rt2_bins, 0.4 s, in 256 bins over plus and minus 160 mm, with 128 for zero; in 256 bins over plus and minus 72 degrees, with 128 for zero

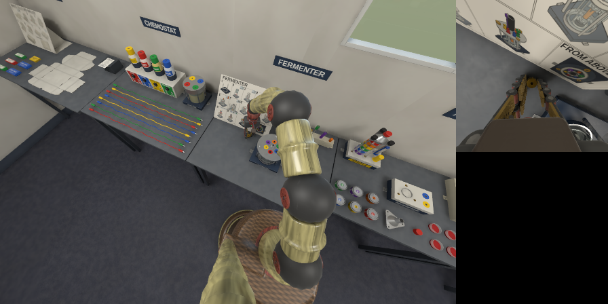R 621 317 806, -1 0 -100, 47 -88 0, 24. Base. Camera 37 221 1721, 40 17 -90, 40 -92 0

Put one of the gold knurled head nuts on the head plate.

0 128 128 128 128 128 128 227 128 128 128
